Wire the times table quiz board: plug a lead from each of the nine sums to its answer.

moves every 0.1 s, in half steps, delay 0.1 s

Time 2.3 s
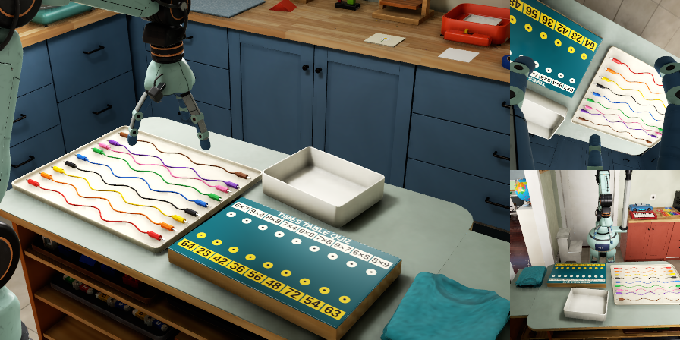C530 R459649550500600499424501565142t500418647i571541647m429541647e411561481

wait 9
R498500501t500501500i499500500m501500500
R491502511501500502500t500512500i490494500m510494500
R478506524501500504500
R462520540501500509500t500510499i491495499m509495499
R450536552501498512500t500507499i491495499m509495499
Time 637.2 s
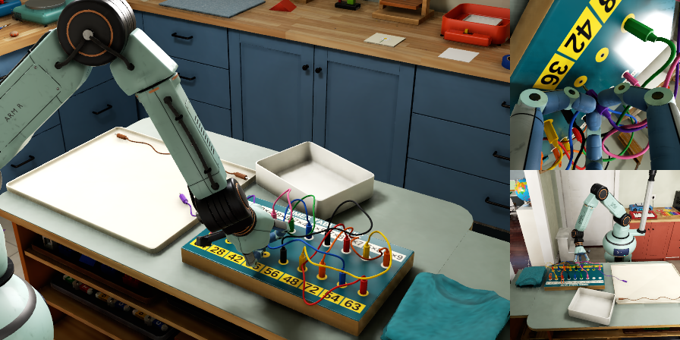C530 R502704533528573562527432568007t500492627i512505632m488505632e439583505

Rt500498503i494499497m506498497
Rt500498503m505499497
Rt500498502i495500498m504500498
hold
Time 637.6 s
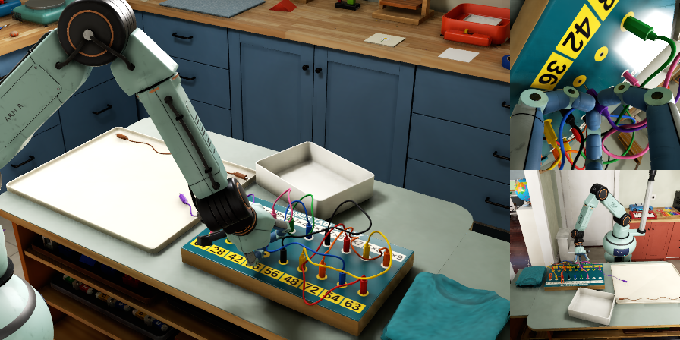C530 R502704533528573562527432568008t500491630i513505633m488505633e439583505

Rt500499501i496500498
Rt500499501m503500498
Ri497500499m503500499
hold
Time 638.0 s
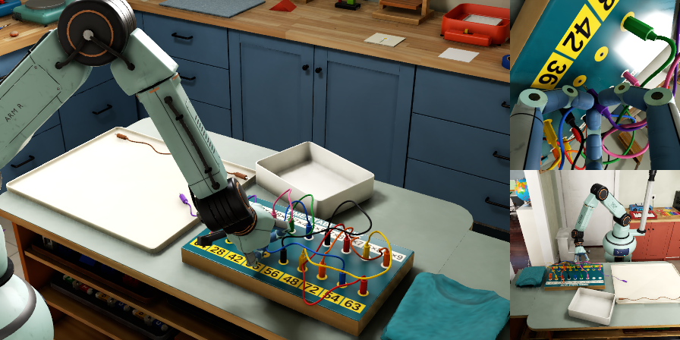C530 R502704533528573562527432568009t500489631i513505633m488505633e439583505

R500502500498500501500t500499501
R499504498494500506500t500497501i500502500m500502500
R498504496490500507500i499502499
Ri499502499m501502499
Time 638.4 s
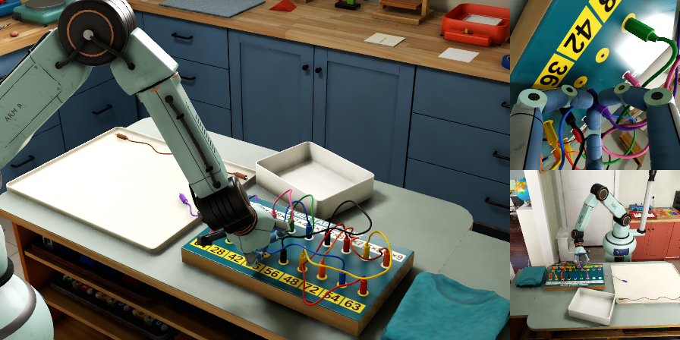C530 R502704533526575561528434569010t500488632i513506633m487506633e439583506

hold
Ri499501499
hold
hold
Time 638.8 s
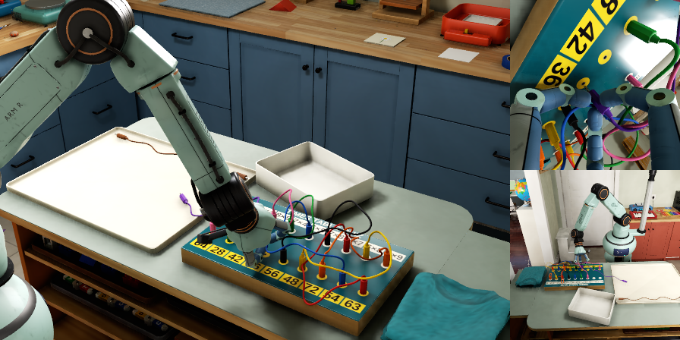C530 R502705532525577559529436571013t500486633i513507633m487508633e438583506

Ri498500499
hold
Rm502500499
hold
Ri498499499
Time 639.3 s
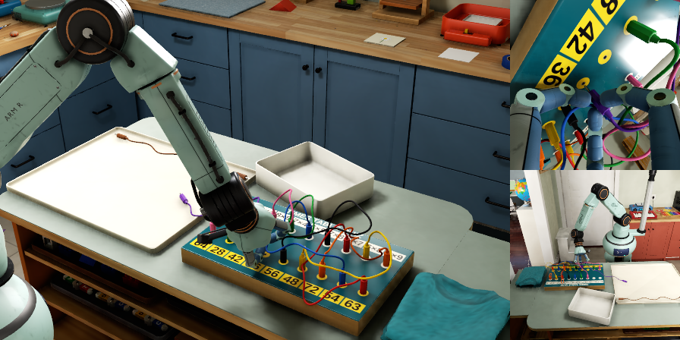C530 R502705532525577559529436571013t500486633i513508633m487508633e438583506

hold
Ri497499499m502499499
R501504502
R501508502
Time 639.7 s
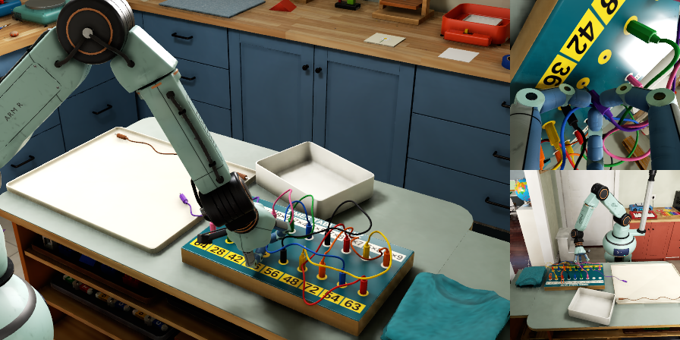C530 R502705532525577559529436571013t500486633i513507633m487508633e438583506

R501508502
R500504500
R500504500m503499499
R499504498
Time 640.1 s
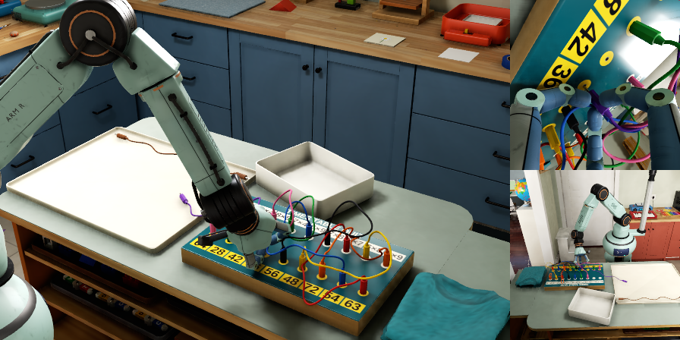C530 R502706533525577559529436571012t500486633i512507633m487507633e439584506

R499504498
R499504498
R500504500498502501500
hold
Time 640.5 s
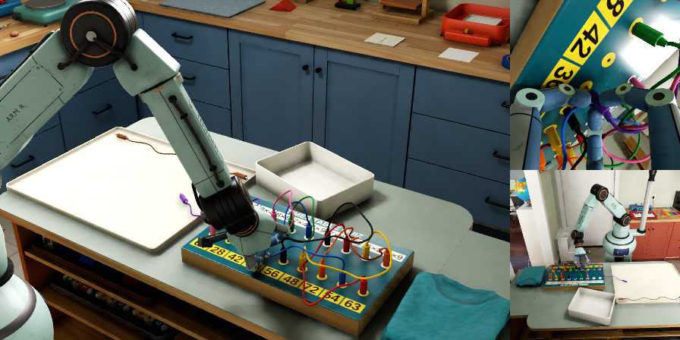C530 R502707532525577559529436571012t500486633i512507633m487507633e439584506

Ri497499499m504499498
hold
hold
R498502501493498504500
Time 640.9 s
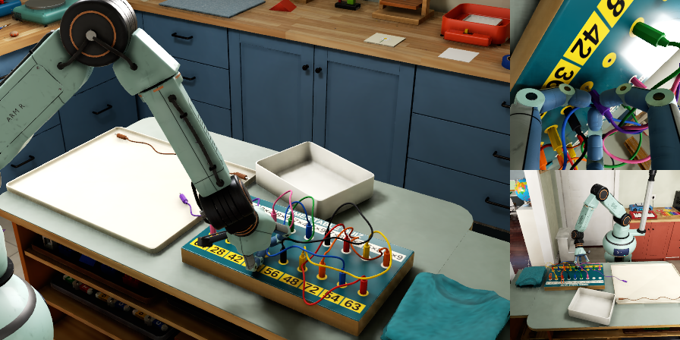C530 R502707532526578558530437571013t500486633i513507633m487507633e439584507

R498502501483496507500
R499500503476496511500
R501500502473496513500i496498498
R501500502468494513500
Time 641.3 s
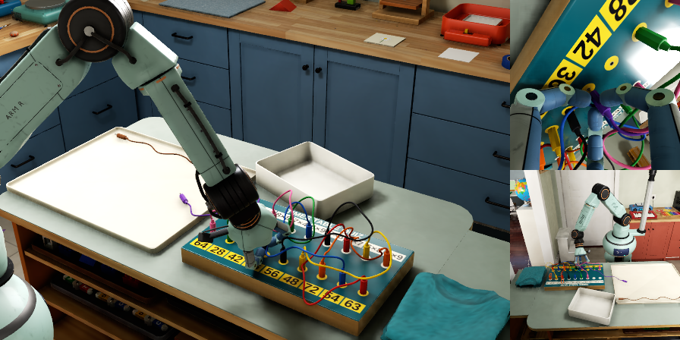C530 R501707532520584549531447579013t500486633i513507633m487508633e437582509

R501498502465494512500
R501498502465494512500m504498498
R501500502468494513500
R501500502470496512500
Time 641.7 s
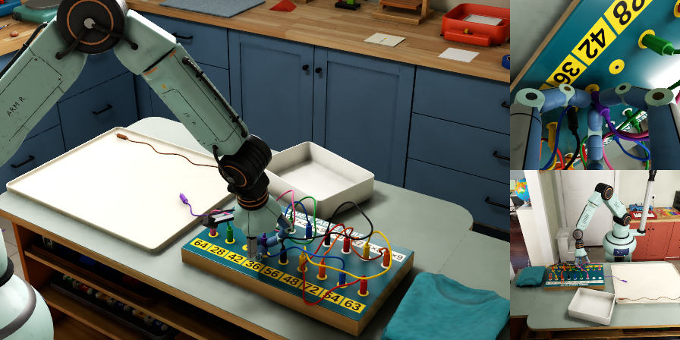C530 R501707532511596527531471590013t500486633i513506633m487507633e435582515

R501500502470496512500i495500497
R500502500474496512500
R500502500480496509500m505499497
R500502500487498505500
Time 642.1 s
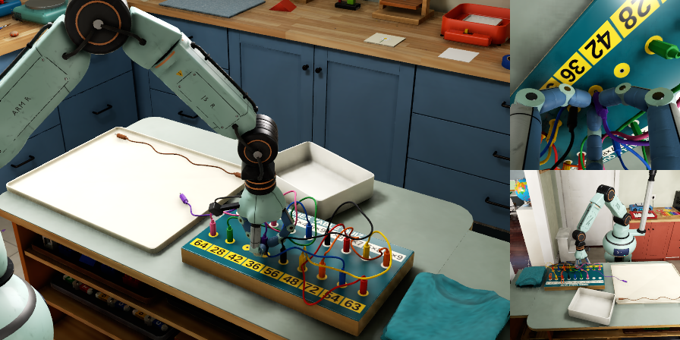C530 R502707532502600506530493595012t500486633i513506633m487507633e436584520

Rm506499497
hold
Ri495501498
Rm506500497
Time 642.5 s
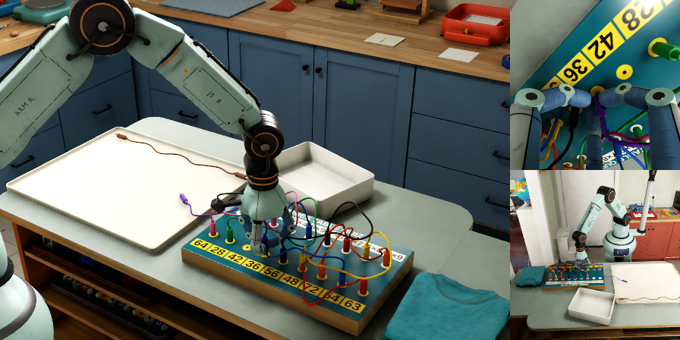C530 R502707531499600501529500596013t500486633i513506632m487507633e437585522

R500504500i494501498
Rm507500497
R501506502
R502506504
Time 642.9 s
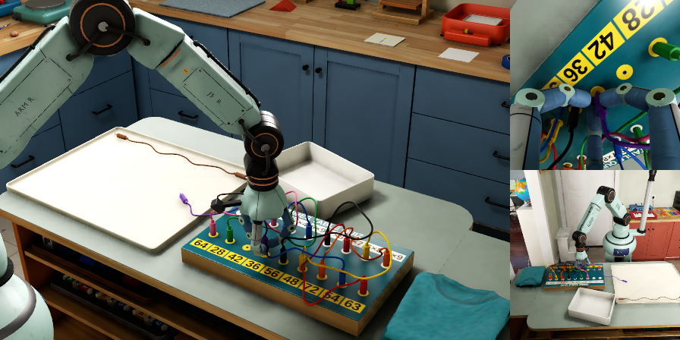C530 R502707531500600501529500596013t500486633i513507633m487507633e437585522

R503506505
R503506505
R500506500
R498506496
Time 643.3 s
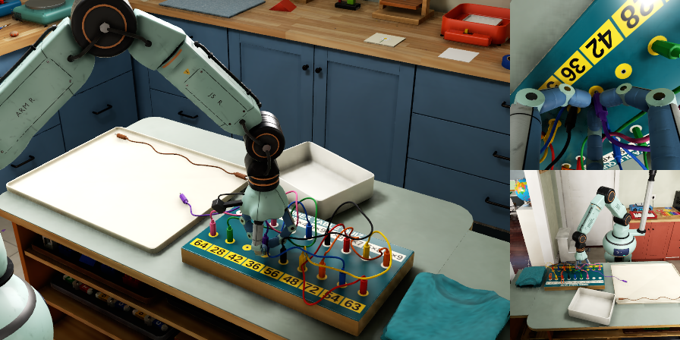C530 R502708532499600501529500596012t500486633i513507633m488507632e438586522

R498506496m507500497
R499506498i494500498
R501506502
R502506504
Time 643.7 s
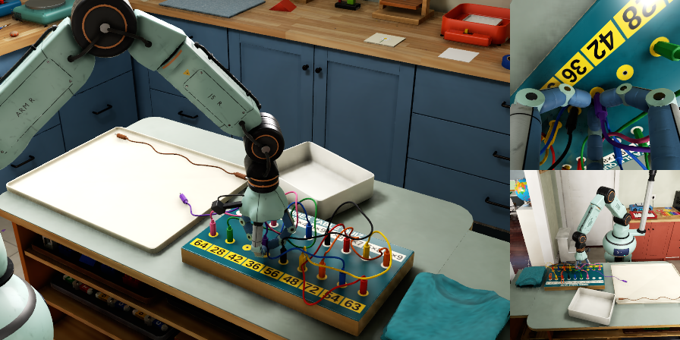C530 R502708532500600501529499596013t500486633i513507633m488507633e438586522

R501506506i493499497
R501506506
hold
R502504504
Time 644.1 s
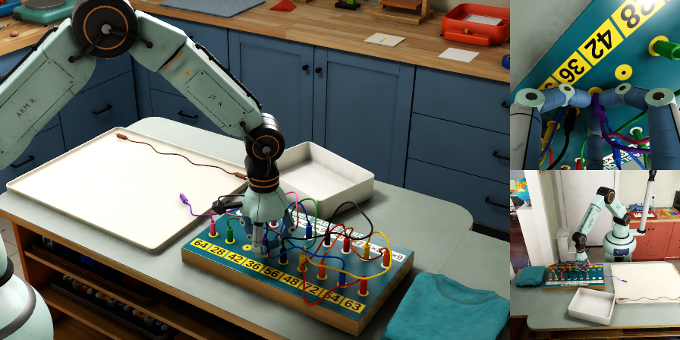C530 R502709532499600501529500596011t500486633i512506632m488506632e438586522

Ri494501498m506501498
hold
Rt500497500i496503499m504503499
R500502500i497504499m503503499
R500500500m503504499
Ri497504499m502503499
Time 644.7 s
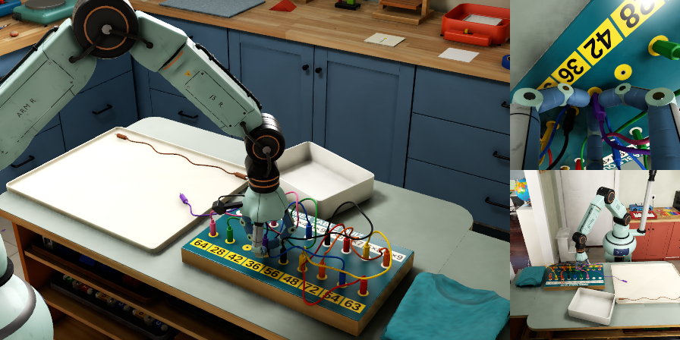C530 R502709532499600501529500596013t500484633i512507632m488507632e438586522

Ri498503500
R501498502m501502500
R500496500i500501500m500501500
R500494500i502499500m499500500
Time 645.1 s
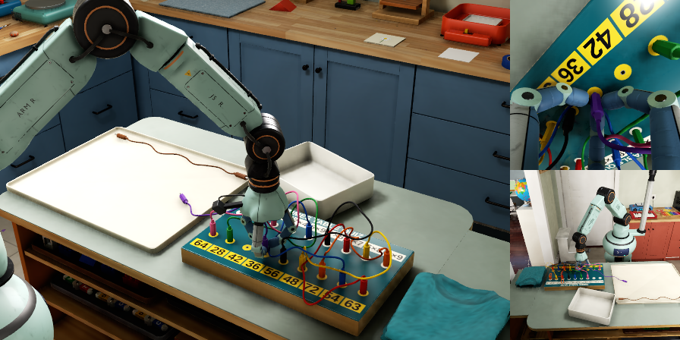C530 R502709533499600501529500596015t500483632i511511632m489510631e438586522

Ri503498501m497499501
R500498500i503498501m497498501
Rt500505500i497496501m502496501
hold
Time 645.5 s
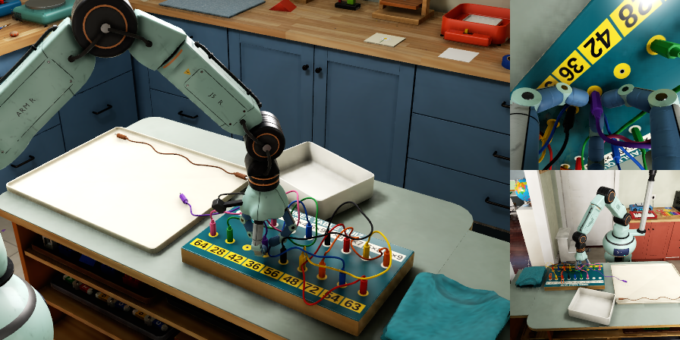C530 R502708533499600501529500596017t500483632i513509632m487509632e438586522

Rt500505500i496497500m504497500
Rt500505500i500500499m500500499
Rt500504497i493495495m507496495
Rt500509493i486491489m514492490
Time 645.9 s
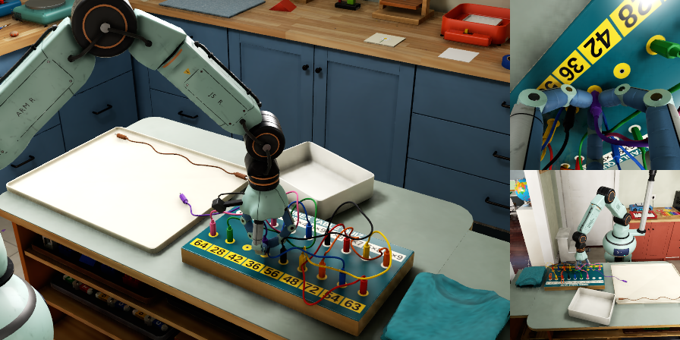C530 R502708533499600501529500596010t500488633i512507634m488507633e438586522

Rt500512490i481488484m519489485
hold
Ri482490485
hold
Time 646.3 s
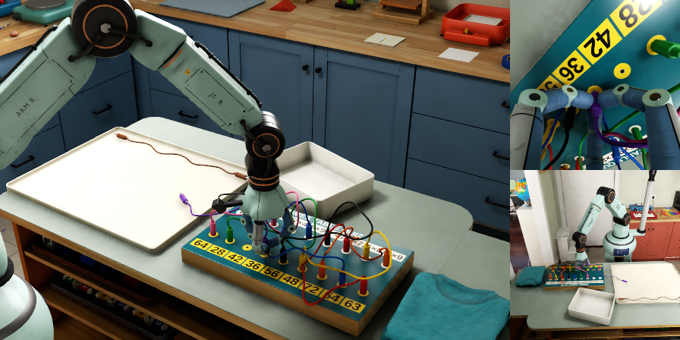C530 R502708533499600501529500596007t500489632i511506633m489506632e438586522

hold
Rt500517486i476486477m524487478
Rt500519484i474486474m525486475
R500504500m526486474
R500508500i474485473
R500510500
R500514500
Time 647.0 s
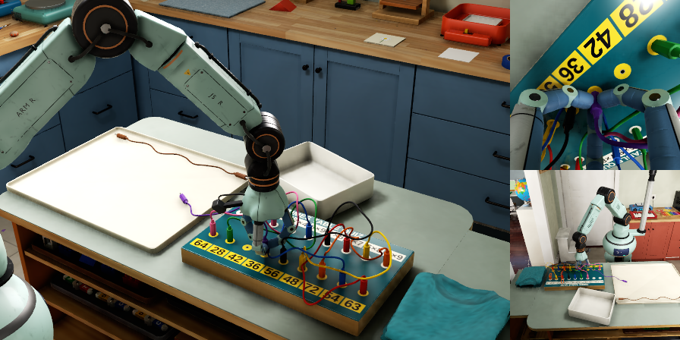C530 R502708533500600501529500596007t500489632i511506633m489506632e438586522

R498516501
R498516501
R500516500
R500516500
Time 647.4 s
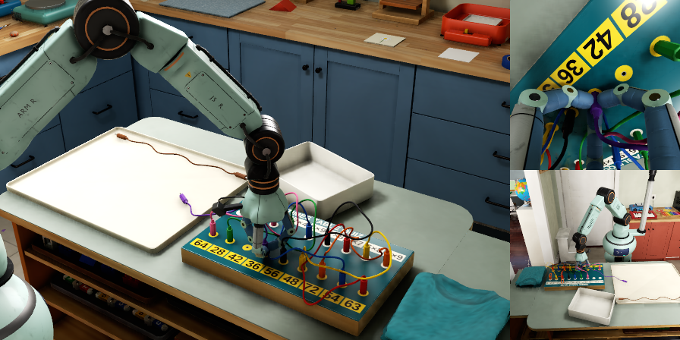C530 R502710533500600501529499596007t500489632i511506633m489506632e438587523

R500518500
hold
hold
R498510501
R498502501
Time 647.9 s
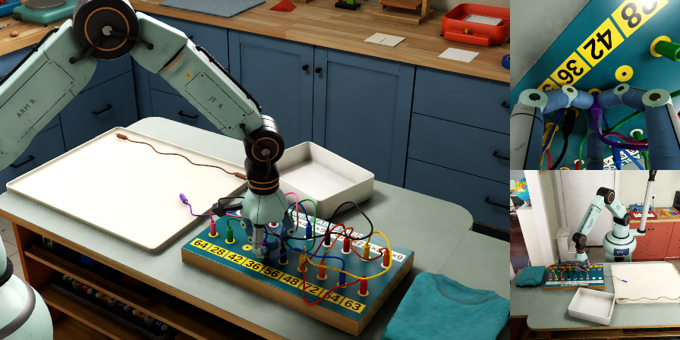C530 R502710532500600501529499596007t500489632i511506632m489506632e439587523

R498498501
R498496501
hold
hold
R500494500
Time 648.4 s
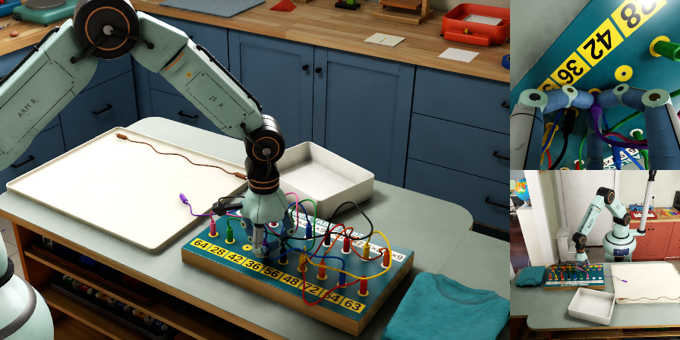C530 R502710533499600501529500596007t500489632i510506633m489506633e438587522

hold
hold
hold
R500492500
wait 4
R500492500
hold
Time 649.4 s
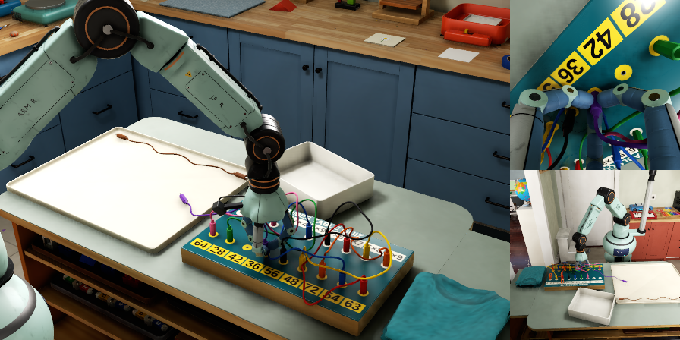C530 R502709533499600501529500596007t500489633i510505633m489505633e438587522

hold
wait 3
R498490501
R498486501
R498486501
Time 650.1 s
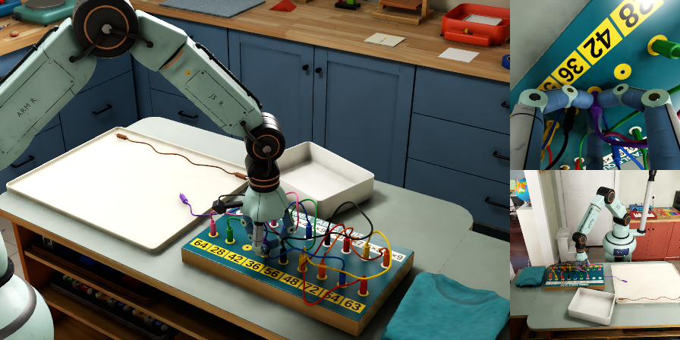C530 R502708533499600501529500596007t500489633i510505633m489505633e438586522

R499492498
R499496498
hold
hold
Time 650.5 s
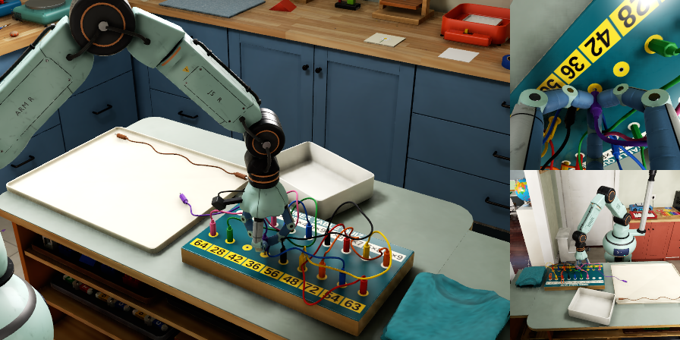C530 R502706532500600501529500596007t500489633i510506633m489506633e437585522

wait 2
R500502500
R500506500
R500510500
R500514500
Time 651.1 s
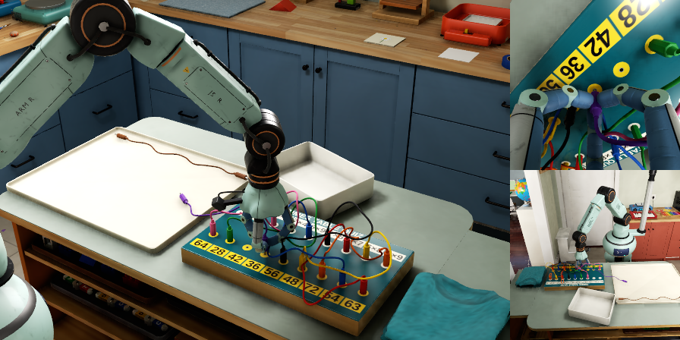C530 R502707533500600501529500596007t500489632i510506633m489506633e437585522

R498516501
R498516501
R500518500
R500520500
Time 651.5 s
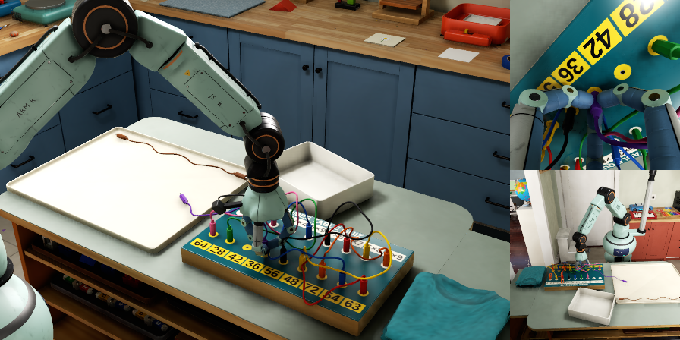C530 R502709533500600501529499596007t500489632i511506633m489506633e438586522

R500520500
hold
hold
R498510501
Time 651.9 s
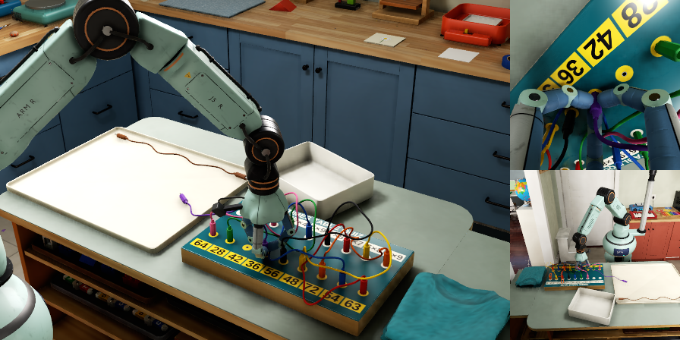C530 R502710532500600501529499596007t500489632i511506633m489506632e439587523

R498504501
R498500501
R498498501
R498496501
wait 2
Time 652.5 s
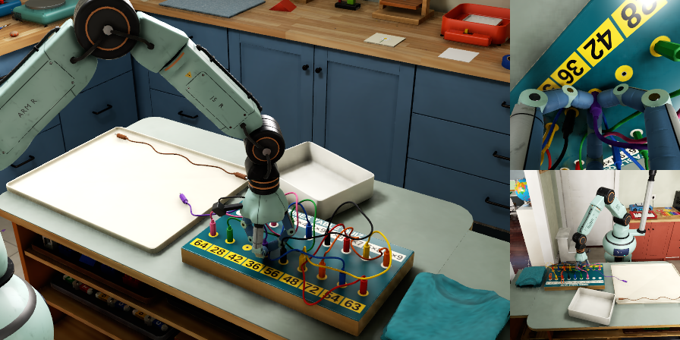C530 R502710532499600501529500596007t500489632i510506633m489506633e438587522

R500500500t500518485i476486475m524487476
R500502500t500509492i485492487m514492487
Rt500496499i500501497m500501497
Rt500492501i506504500m494504500
Rt500491501i507505500m493505501
Rt500494501i507504501
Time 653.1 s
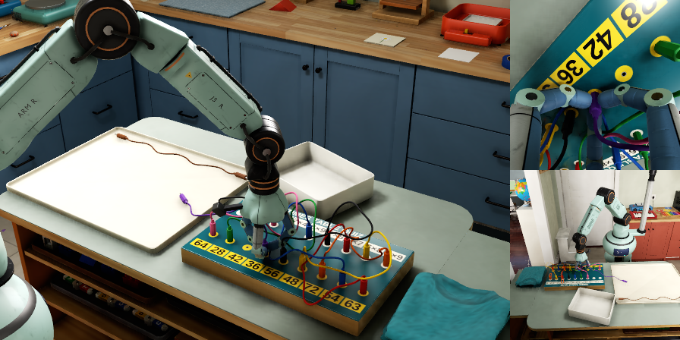C530 R502710533499600501529500596012t500486632i512507632m488506631e438587523

Rt500498500i503502500m498502500
Rt500501500i500500501
R500492500t500501500i499499500m501500500
R500480500
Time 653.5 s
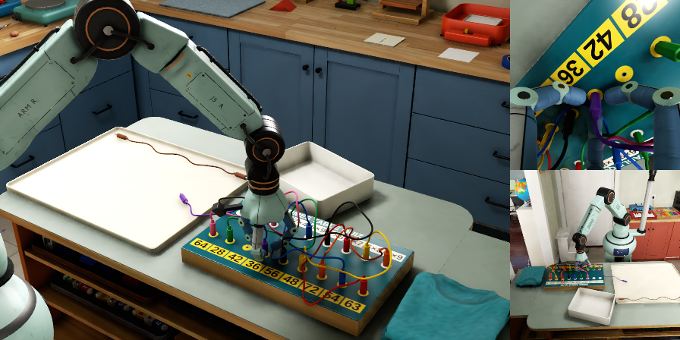C530 R502710532499600501529500596024t500480633i518510633m483510632e438587523

R500464500
R500450500
R500432500
R500422500
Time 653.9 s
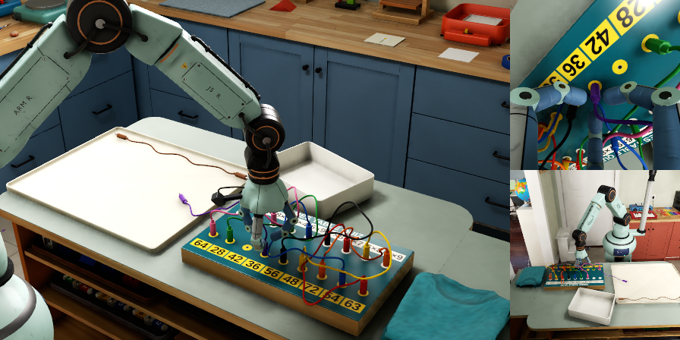C530 R502702532500600501529500596022t500481633i517509633m484510633e435583522

R500418500
R500418500
R500436500
R500458500
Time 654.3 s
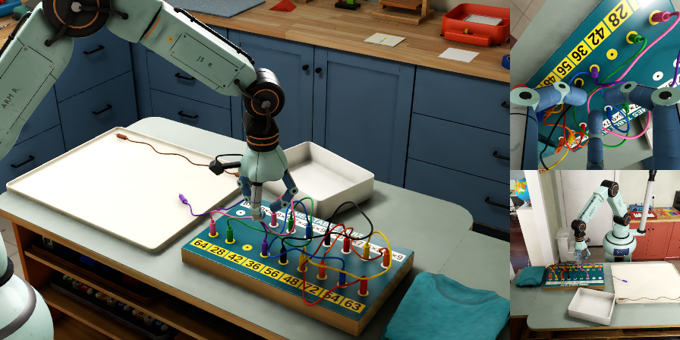C530 R502685532500600501529500596022t500481633i517509633m484510633e428576520

R500482500
R500494500
hold
R500500500
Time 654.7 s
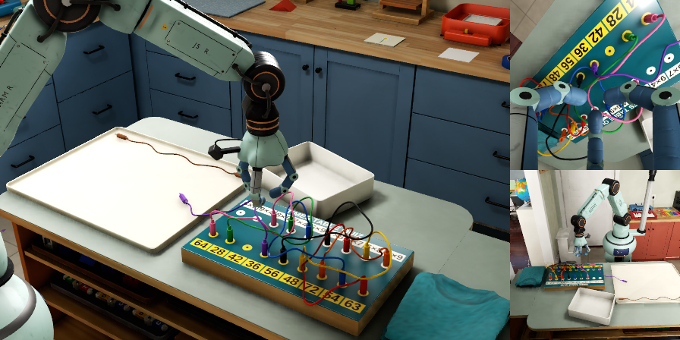C530 R502679532500600501529500596022t500481633i517509633m484510633e425574519

R499498503500502500500t500499500i500501500m499500500
R495490507503510501500
R486480517504520503500
R474470532507538505500
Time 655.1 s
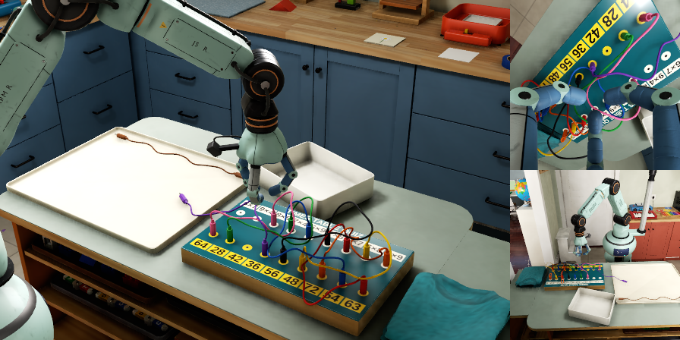C530 R501677534499600502534499594023t500480633i517510633m483510633e425574520

R463468550509554509500
R451472570511570512500
R444480585513580516500
R439494597512586518500
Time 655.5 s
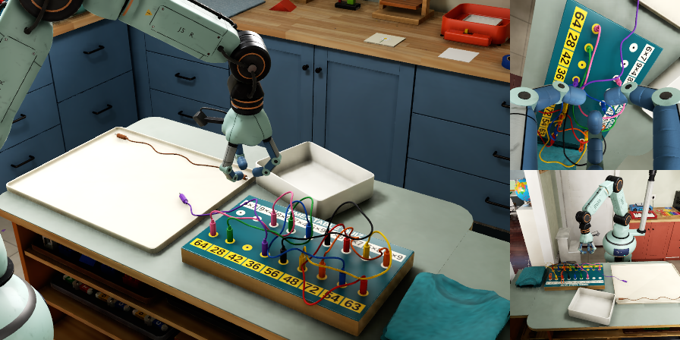C530 R492671546495599510572497570024t500480633i517510633m483510633e419570521

R438508600511586521500
R438522600512584526500
R441534593510582527500
R443548588507584530500
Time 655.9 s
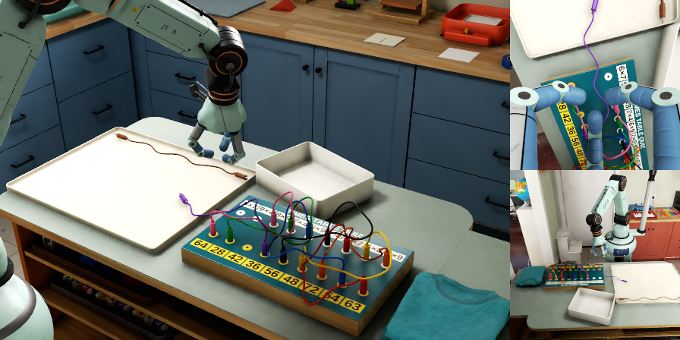C530 R478673568489597522599508513024t500480633i517510633m483510633e414569525

R443560583506584533500
R446572577506580536500
R448578576506578536500
R452580571504574537500
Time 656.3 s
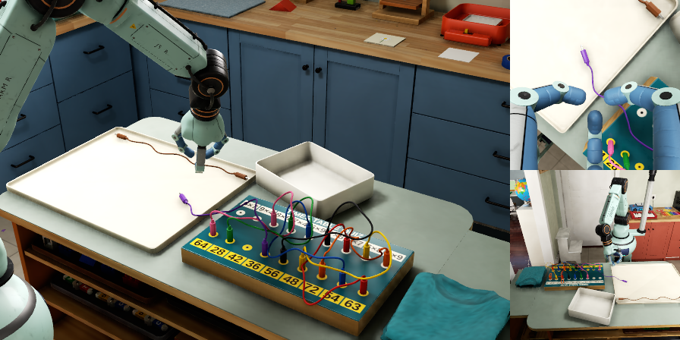C530 R466687587483593534583532454024t500480633i517510633m483510633e416572532

R456580565503568535500
R465578549502552529500
R475576534501538522500
R486566521500522513500
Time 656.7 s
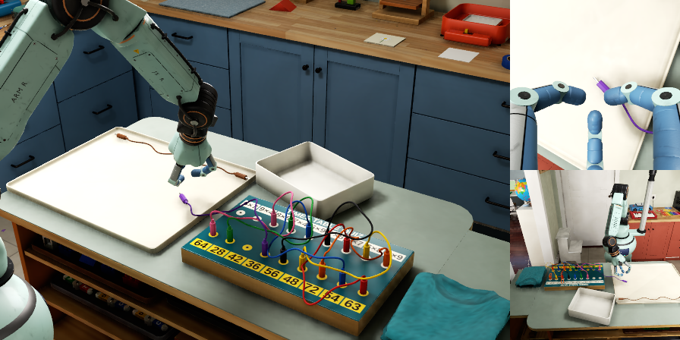C530 R456704600479588543545548425024t500480633i517510633m483510633e421580540

R494552510500510504500
R498538501
R500524500
R500510500
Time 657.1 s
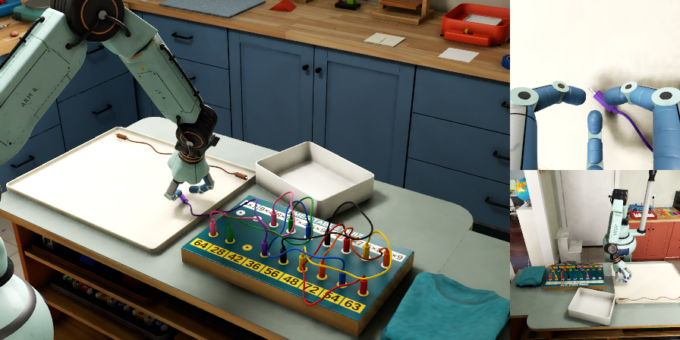C530 R455714602479587545537550421024t500480633i517510633m483510633e426587545

R500504500
hold
hold
hold
R499500494500502500500
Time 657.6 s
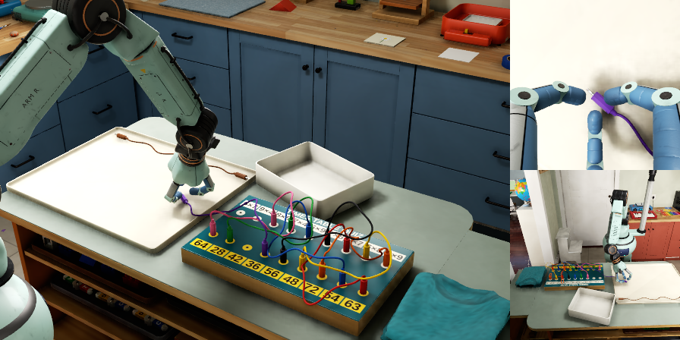C530 R455715602479587545537550422024t500480633i517510633m483510633e427588546

R497502490500504500500
R497504490500504500500
R497508495
R500510500
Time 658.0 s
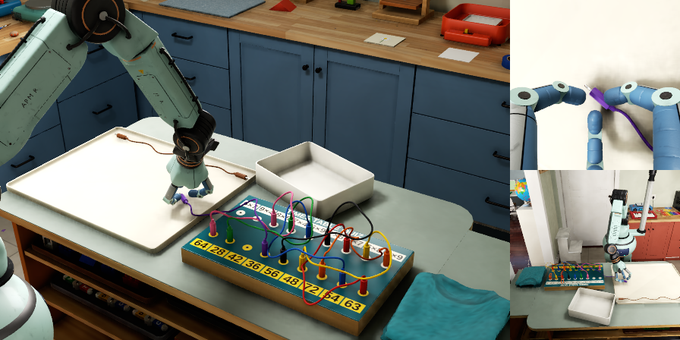C530 R454716601480587545535550421024t500480633i517510633m483510633e427588545

R500512500
R500510500
R500508500
R500506500
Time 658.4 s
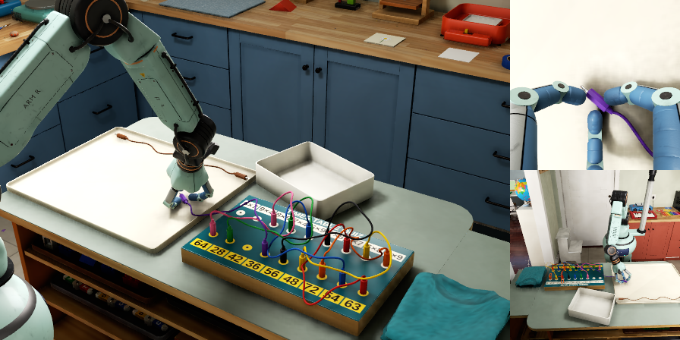C530 R454718600480587545535550421024t500480633i517510633m483510633e428589546

R500506500
R500506500
R500508500
R500500500i501500500
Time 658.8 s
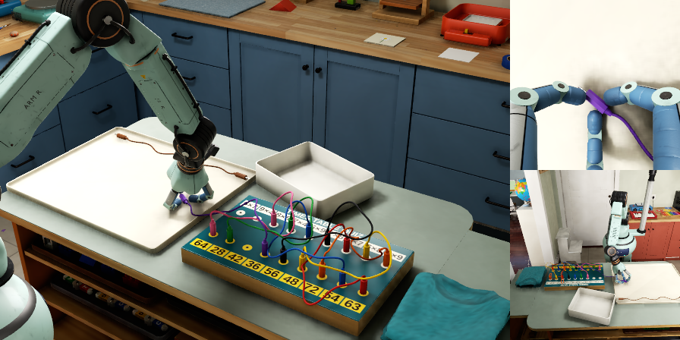C530 R454719600480587545536550421023t500480633i517510632m483509632e428590546

hold
hold
hold
hold
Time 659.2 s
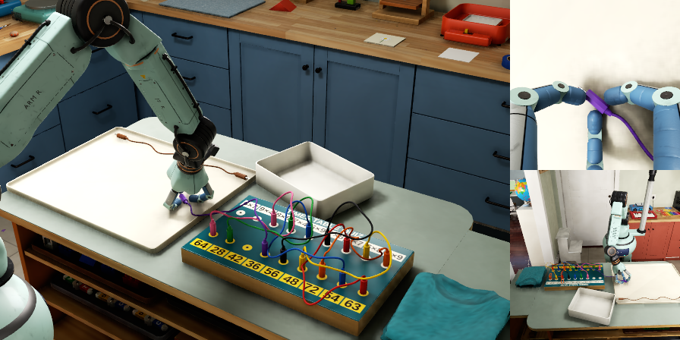C530 R454719600480587545535550421024t500480633i517510632m483510632e428590546

hold
Rt500501500
R500502500t500503498i496498498m504498498
Rt500506496i492496495m508496495
Rt500509495i488493492m512493492
Rt500509496i489493493m511493493
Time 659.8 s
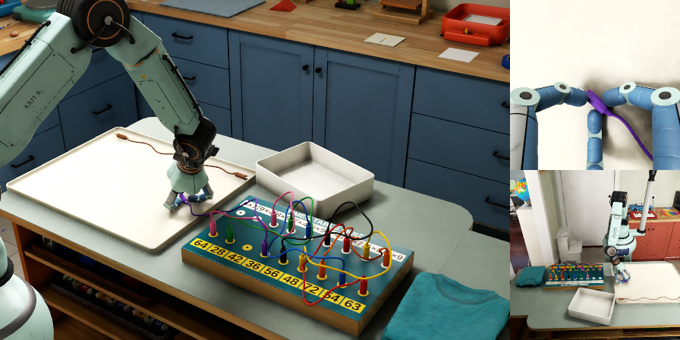C530 R454720600480587545535550421017t500483631i514508630m486508630e428590546

Ri489495494m511495494
Rt500503500i489496493m512496493
Rt500500502i488497492m512497492
Rm513497491
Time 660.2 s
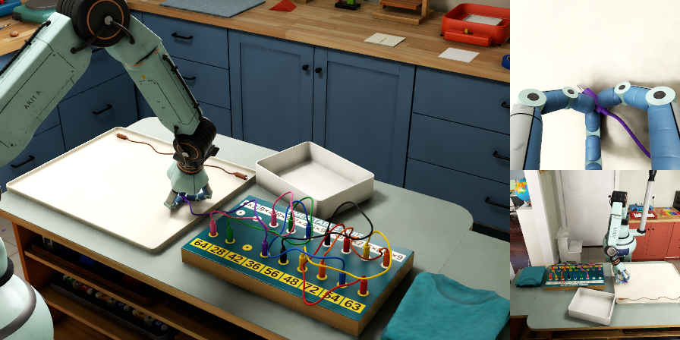C530 R454719600480587545535550421008t500491626i513505630m487504631e428590546

hold
R500496500
R500492500t500499503i487498491m513498491
R500488500
